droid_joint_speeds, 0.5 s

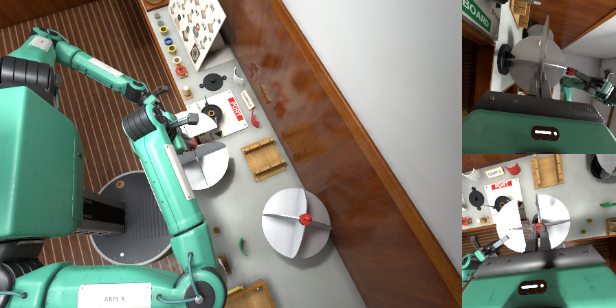R joints 90 12 -80 117 -107 98 89, 462 65 300, 35 10 -93, 24 -97 -1, 6. L joints -33 55 -8 127 -16 20 -38, 393 217 131, 62 -78 0, 0 0 100, 2. Torso joints 723. Base. Camera 536 -229 1021, 6 31 -95, 99 -16 1

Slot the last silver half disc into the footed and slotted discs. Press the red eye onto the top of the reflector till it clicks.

[0.00, 0.00, 0.00, 0.00, 0.00, 0.00, 0.00, 1.00, 0.32, -0.07, -0.36, 0.04, -0.11, -0.25, 0.03, 1.00, 0.000, 0.000, 0.000, 0.000]
